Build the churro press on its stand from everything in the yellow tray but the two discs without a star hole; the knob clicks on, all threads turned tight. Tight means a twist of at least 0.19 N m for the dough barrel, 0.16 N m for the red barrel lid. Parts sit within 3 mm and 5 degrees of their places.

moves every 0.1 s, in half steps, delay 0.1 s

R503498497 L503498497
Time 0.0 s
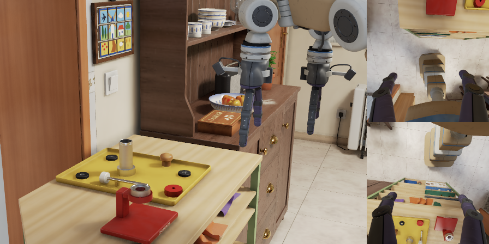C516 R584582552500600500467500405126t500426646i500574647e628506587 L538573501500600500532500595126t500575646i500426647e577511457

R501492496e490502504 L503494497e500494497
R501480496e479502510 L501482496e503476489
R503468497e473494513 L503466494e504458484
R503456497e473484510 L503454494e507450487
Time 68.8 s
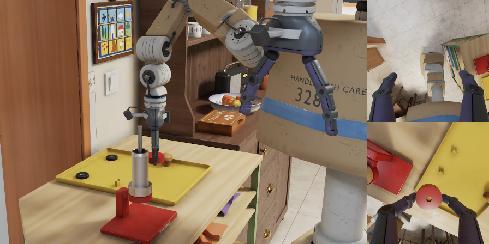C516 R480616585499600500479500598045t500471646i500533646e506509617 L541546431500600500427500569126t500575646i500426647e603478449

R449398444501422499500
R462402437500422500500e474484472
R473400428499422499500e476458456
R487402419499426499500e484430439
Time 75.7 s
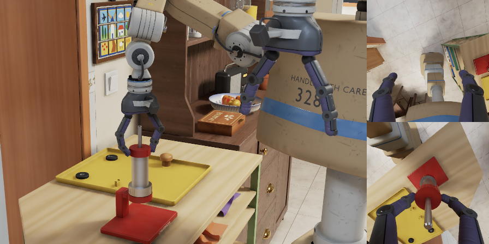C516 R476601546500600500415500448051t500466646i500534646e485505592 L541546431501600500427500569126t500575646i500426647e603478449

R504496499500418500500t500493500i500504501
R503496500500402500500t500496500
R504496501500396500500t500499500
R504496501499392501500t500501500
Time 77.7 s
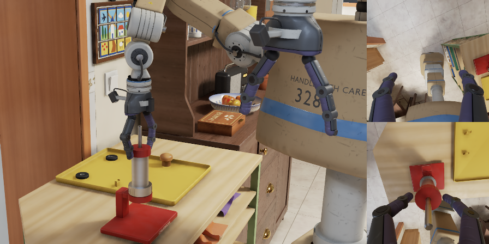C516 R476600545500600500535500594062t500461646i500539647e487502591 L541546431500600500427500569126t500575646i500426647e603478449

R503498500500460500500
hold
hold
hold
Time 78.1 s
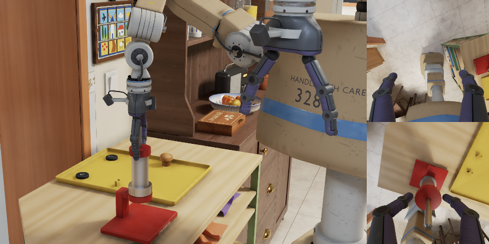C516 R476601545500600500511500599062t500461646i500539647e487501591 L541546431500600500427500569126t500575646i500426647e603478449

R506496500t500505500i500495500
hold
Rt500505500i500495500
Rt500505500i500495500
Rt500505500i500495500
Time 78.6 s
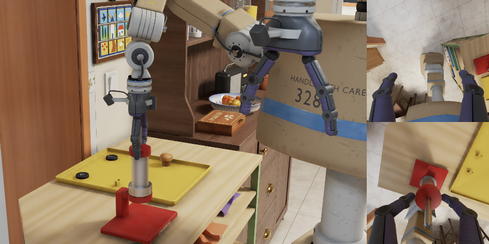C516 R477600545500600500511500599052t500466646i500535647e487501591 L541546431500600500427500569126t500575646i500426647e603478449

Rt500505500i500500499
Rt500508498i500486497
Rt500517495i500473492
Rt500524492i500462486
hold
R503496500501516501500t500525492i500463486
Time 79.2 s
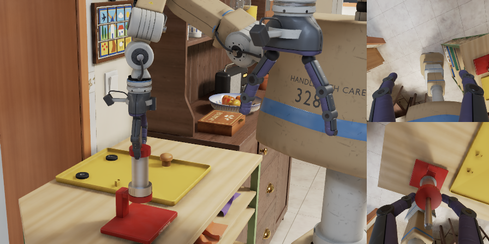C516 R477601545500600500511500599046t500469646i500532646e487501591 L541546431500600500427500569126t500575646i500426647e603478449

R501496501501544501500
R501496501500572500500
R503496503499592501500
R503496503499602501500
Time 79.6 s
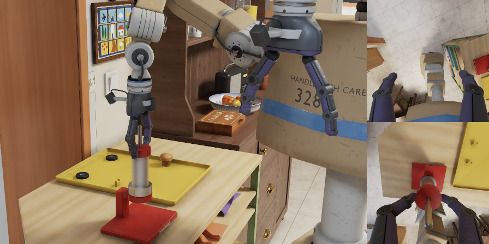C516 R476601545500600500549500587046t500469646i500532646e487502591 L541546431500600500427500569126t500575646i500426647e603478449

R504496501500604500500
R504496501500608500500
R504496501500608500500
R504496501500606500500
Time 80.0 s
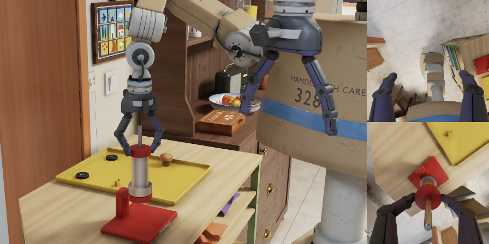C516 R476601546499600499596501526046t500469646i500532646e486503592 L541546431501600500427500569126t500575646i500426647e603478449

R504496501500604500500
R504496501500606500500
R504496501500608500500
R506496500500606500500
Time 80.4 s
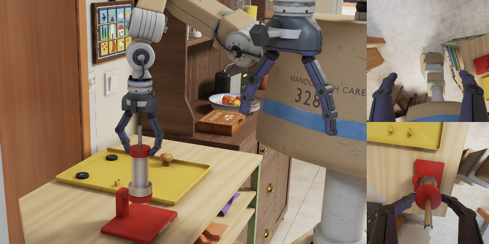C516 R476601546499600500587501450046t500469646i500532646e486503592 L541546431500600500427500569126t500575646i500426647e604478449

R506496500500608500500
R506496500500606500500
R506496500499604501500
R506496500499604501500
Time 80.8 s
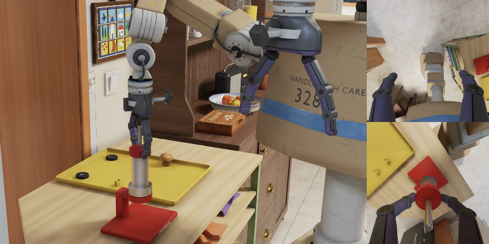C516 R477601546499600500525501403046t500469646i500532646e486504592 L541546431500600500427500569126t500575646i500426647e604478449

R506496500500606500500
R504496499500608500500
R504496499500608500500
R504496499499598501500
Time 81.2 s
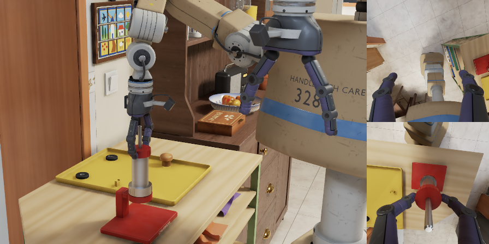C516 R477601546499600501448500414046t500469646i500532646e485504591 L541546431500600500427500569126t500575646i500426647e604478449

R504496499499582501500
R504496499500554500500
R504496499500526500500
hold
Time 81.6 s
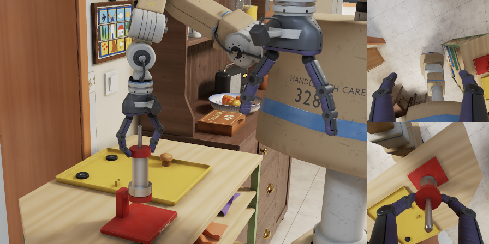C516 R477601546500600501413500451046t500469646i500532646e485504591 L541546431500600500427500569126t500575646i500426647e604478449

hold
Rt500519494i500472491
Rt500506498i500490498
R503496500497498500500t500499500i500501500
R503494500497492500500t500497500i500503500
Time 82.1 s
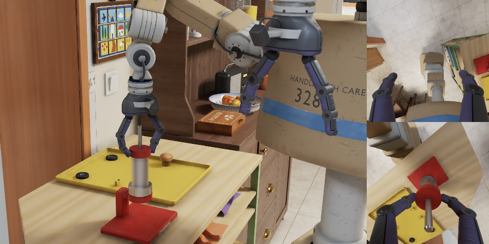C516 R477601546499600501412500452048t500468646i500533646e485505592 L541546431500600500427500569126t500575646i500426647e604478449

R503494500500468500500t500496500i500505500
R503496500500440500500t500494500i500506500
R503498500500418500500i500504500
R503498503500402500500i500502500
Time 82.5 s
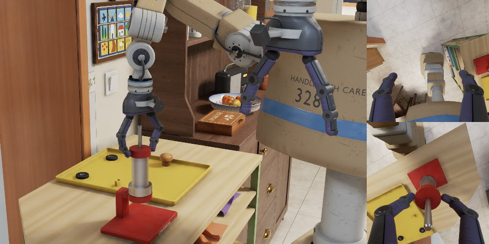C516 R477601545500600500431500427059t500463646i500538647e486504592 L541546431500600500427500569126t500575646i500426647e603478449

R503496503501394501500t500499500
R503496500501394501500
R504496499500394500500
R504496499500392500500
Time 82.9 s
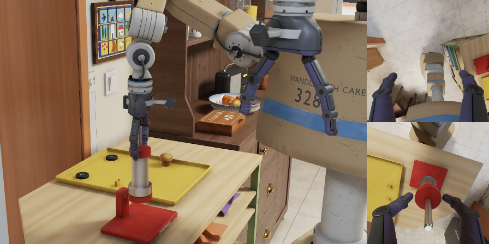C516 R476601546499600500503500400061t500461646i500539646e486503592 L541546431500600500427500569126t500575646i500426647e603478449

R504498501500392500500
R504498501500392500500
R503496500501396501500
R503496500501392501500
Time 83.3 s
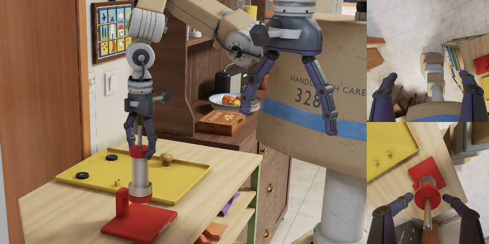C516 R477601545500600500573500432061t500461646i500539646e486503591 L541546431500600500427500569126t500575646i500426647e603478449

R503496500500392500500
R503496500500392500500
R504496501500392500500
R504498501501392501500
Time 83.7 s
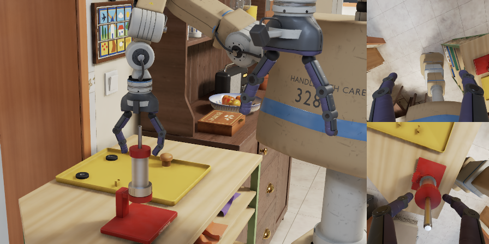C516 R476601545500600500600500505061t500461646i500539646e487502591 L541546431500600500427500569126t500575646i500426647e603478449

R503498500501392501500
R503496500500394500500
R503496500500394500500e497504500
R504496501500396500500
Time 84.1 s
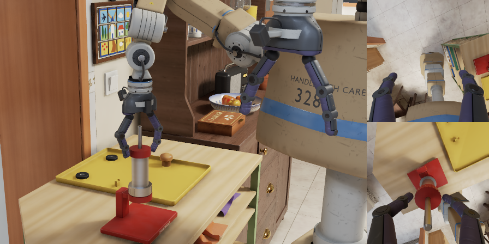C516 R476601545500600500565500576061t500461646i500539646e486502591 L541546431500600500427500569126t500575646i500426647e603478449

R504496501500412500500
R504496499500428500500
R504498499500460500500
hold
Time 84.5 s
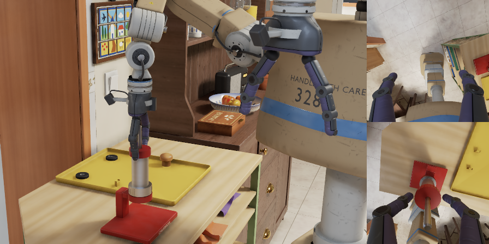C516 R477601545500600500510500600061t500461646i500539646e486501590 L541546431500600500427500569126t500575646i500426647e603478449

R503496500500498500500
hold
hold
Rt500505500i500495500
hold
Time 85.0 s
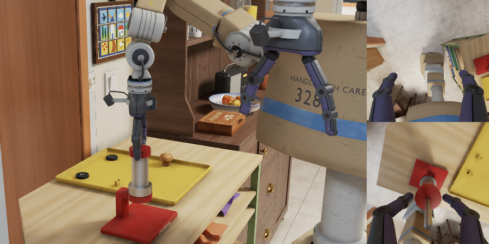C516 R477601545500600500507500600061t500461646i500539646e486501590 L541546431500600500427500569126t500575646i500426647e603478449

Rt500505500i500495500
Rt500505500i500495500
Rt500505500i500495500
Rt500505500i500499500
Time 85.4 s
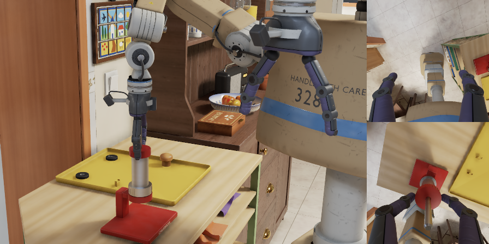C516 R477601545500600500507500600050t500467646i500534647e486501590 L541546431500600500427500569126t500575646i500426647e603478449

Rt500510498i500484497
R504498501t500521493i500467489
R504498501500506500500t500530488i500455480
R504496501500530500500
R504496501500560500500t500531488i500456480
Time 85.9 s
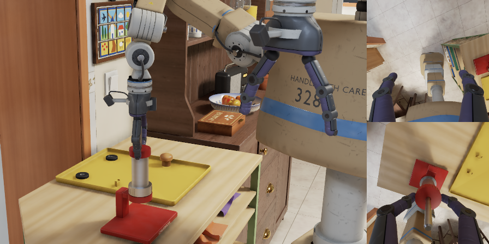C516 R477601545500600500517500599045t500470646i500531646e486501591 L541546431500600500427500569126t500575646i500426647e603478449

R504496501501584501500
R503496500501598501500
R504496501499604501500
R503496503499608501500
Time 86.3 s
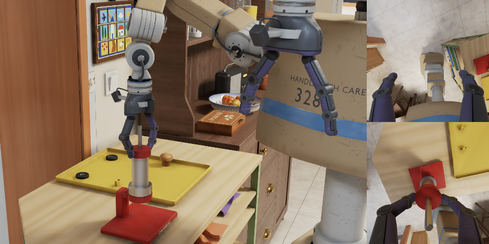C516 R476601545499600500576500565045t500470646i500531646e486502591 L541546431500600500427500569126t500575646i500426647e604478449

R503496503500610500500
R503496500500608500500
R504496501500606500500
R504496501500608500500
